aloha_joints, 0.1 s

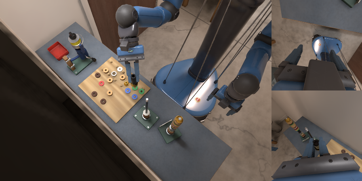R joints -2 11 117 33 -92 145, 565 -75 300, 48 57 -67, 76 -65 0, 19. L joints 5 -14 125 0 -111 -5, 338 240 125, 0 0 -100, 0 -100 0, 94. Torso joints 726. Base. Camera 759 162 892, -25 -30 -92, -70 72 -5
[0.093, -0.241, 2.180, -0.001, -1.939, -0.094, 1.00, -0.039, 0.197, 2.045, 0.579, -1.597, 2.530, 0.20, 0.726, 0.000, 0.000, 0.000]

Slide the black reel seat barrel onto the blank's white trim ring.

[0.094, -0.242, 2.181, 0.000, -1.939, -0.094, 1.00, -0.140, 0.272, 2.042, 0.520, -1.617, 2.632, 0.14, 0.726, 0.000, 0.000, 0.000]
